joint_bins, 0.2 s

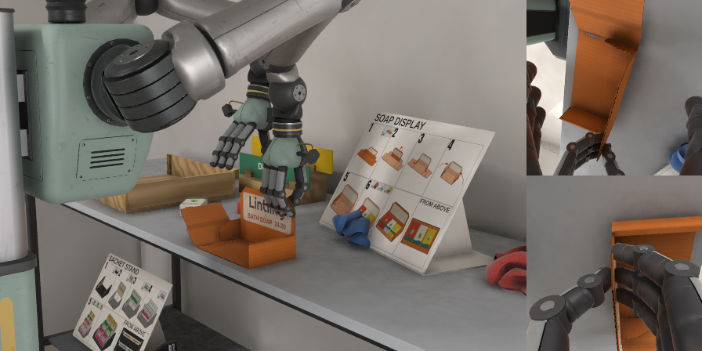R joints 120 14 -121 107 -59 21 1, 486 -49 102, 0 0 -100, -100 0 0, 0, tips 0 -7 144, 23 6 146, 0 6 146, -23 6 146. L joints 121 18 -121 93 -71 44 -11, 494 99 165, -27 -3 -96, 95 14 -27, 126, tips 0 76 145, 23 -74 147, 0 -74 147, -23 -74 147. Torso joints 681. Base. Camera -469 -1183 453, 61 77 -19, 79 -62 0

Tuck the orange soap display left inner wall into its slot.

128 128 128 128 128 128 128 0 128 128 128 128 128 128 128 128 128 128 128 128 127 134 130 132 127 125 138 254 128 126 128 128 130 128 128 129 128 128 129 128 128 128 128 128
